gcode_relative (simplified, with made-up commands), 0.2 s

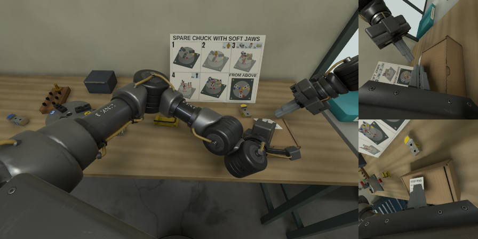R 623 -144 135, -10 56 -82, 14 -81 -57, 0. L 549 -120 125, 89 -37 -26, -32 -12 -94, 0. Base. Head 22 47. Camera 125 30 527, 63 25 -73, 37 -93 0

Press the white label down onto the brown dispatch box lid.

T1 G91 G1 X-0.9 Y3.0 Z-1.1 A0.0 B0.0 C0.0 S0.2
T2 G91 G1 X-0.6 Y-0.9 Z-2.6 A0.0 B0.0 C0.2 S0.5
